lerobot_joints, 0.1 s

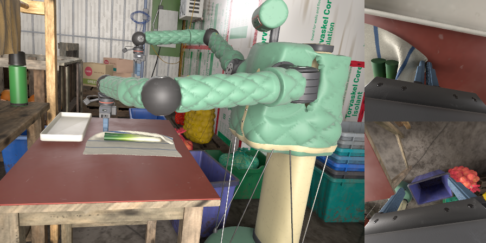R joints 12 112 -14 108 110 -82 12, 567 -684 236, 0 0 -100, 0 -100 0, 110. L joints 85 14 -93 91 -95 86 -110, 757 -140 13, 0 0 -100, -12 -99 0, 6. Torso joints 580. Base. Camera 771 1136 386, -27 -93 -24, -96 26 9
{"right_j1.pos": 11.9, "right_j2.pos": 112.0, "right_j3.pos": -14.2, "right_j4.pos": 108.4, "right_j5.pos": 109.9, "right_j6.pos": -81.9, "right_j7.pos": 12.1, "right_grip.pos": 100, "left_j1.pos": 85.1, "left_j2.pos": 14.5, "left_j3.pos": -92.5, "left_j4.pos": 91.2, "left_j5.pos": -95.1, "left_j6.pos": 86.0, "left_j7.pos": -109.6, "left_grip.pos": 5, "t1.pos": 579.9, "forward.pos": 0.0, "left.pos": 0.0, "turn_left.pos": 0.0}

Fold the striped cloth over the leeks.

{"right_j1.pos": 12.0, "right_j2.pos": 112.1, "right_j3.pos": -14.2, "right_j4.pos": 108.5, "right_j5.pos": 109.9, "right_j6.pos": -81.9, "right_j7.pos": 12.1, "right_grip.pos": 100, "left_j1.pos": 86.0, "left_j2.pos": 14.8, "left_j3.pos": -92.0, "left_j4.pos": 90.9, "left_j5.pos": -94.2, "left_j6.pos": 86.9, "left_j7.pos": -110.3, "left_grip.pos": 7, "t1.pos": 579.9, "forward.pos": 0.0, "left.pos": 0.0, "turn_left.pos": 0.0}
